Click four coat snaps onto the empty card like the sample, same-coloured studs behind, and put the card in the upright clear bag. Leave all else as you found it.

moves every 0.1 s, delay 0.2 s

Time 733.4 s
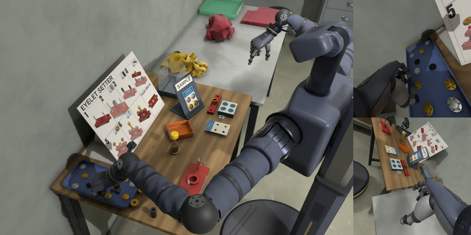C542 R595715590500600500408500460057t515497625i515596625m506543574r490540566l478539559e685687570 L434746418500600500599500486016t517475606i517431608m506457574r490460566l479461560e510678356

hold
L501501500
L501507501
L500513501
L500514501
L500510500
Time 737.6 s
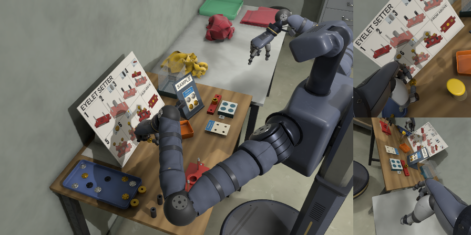C542 R595715590500600500408500460057t515497625i515596625m506543574r490540566l478539559e685687570 L470728464500600500584500445010t518471606i518436608m506456567r490458559l479459554e499696371

L536496538500512499500
L537499537500512499500
L537501536501512500500
L538503535501512500500
L539506534500512500500
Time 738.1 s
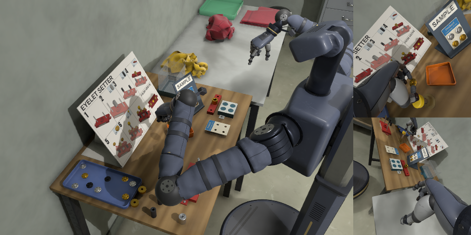C542 R595715590500600500408500460057t515497625i515596625m506543574r490540566l478539559e685687570 L491724487500600500567500426010t518471606i518436608m506456568r490458560l478460555e492706393

L539508534500512500500e499509541
L539510533500512500500
L540511532501512499500
L540512532501512499500
L540513531500513500500
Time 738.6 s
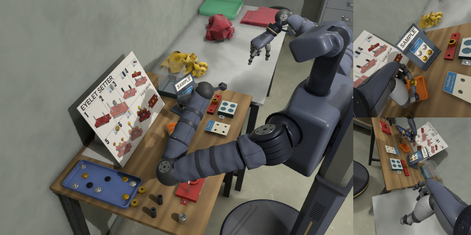C542 R595715590500600500408500460057t515497625i515596625m506543574r490540566l478539559e685687570 L512728505500600500549500413010t518471606i518436608m506456568r490458560l478460555e491713416

L539513531500512500500
L540514531501512500500
L540515531501511500500
L538515530501507500500t499499499
L536515528t499498499i501504498m500500499
